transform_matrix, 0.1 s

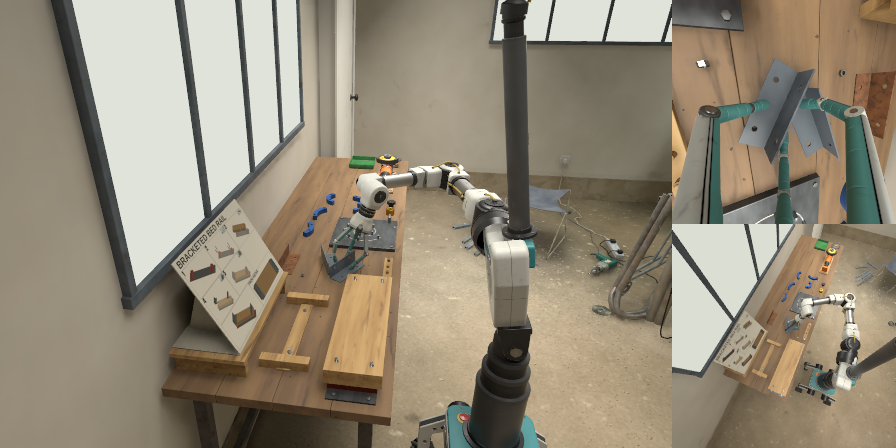R 554 -306 38, 35 13 -93, 81 -54 23, 52, tips 0 -32 200, 28 16 199, -28 16 199. Base. Camera 336 1160 907, 15 -89 -43, -99 -17 0
matrix: 0.469 0.811 0.350 0.554 0.832 -0.539 0.134 -0.306 0.297 0.228 -0.927 0.038; gripper: 0.052; thumb: 0.000 -0.032 0.200; index: 0.028 0.016 0.199; middle: -0.028 0.016 0.199
base: 0.000 0.000 0.000

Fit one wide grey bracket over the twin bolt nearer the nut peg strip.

gripper: 0.027; thumb: 0.000 -0.016 0.197; index: 0.017 0.010 0.199; middle: -0.018 0.010 0.199
